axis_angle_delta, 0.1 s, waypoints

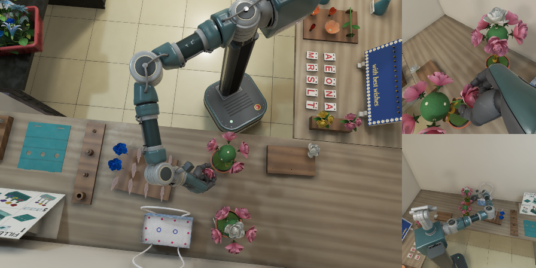R 412 -476 278, -21 72 -66, 96 3 -27, 13, tips 16 26 124, 16 65 125, 6 44 65, -10 41 57, -22 41 52. Base. Camera 467 -546 1238, -20 11 -97, 49 87 0

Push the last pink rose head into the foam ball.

position: -0.2 0.8 -0.2; rotation: -0.15 -0.80 -0.58 0.6; gripper: 0.0; thumb: 0.0 0.3 -0.1; index: 0.0 -0.4 -0.1; ring: 0.0 0.0 0.0; little: 0.1 -0.1 0.1
base: 0.0 0.0 0.0
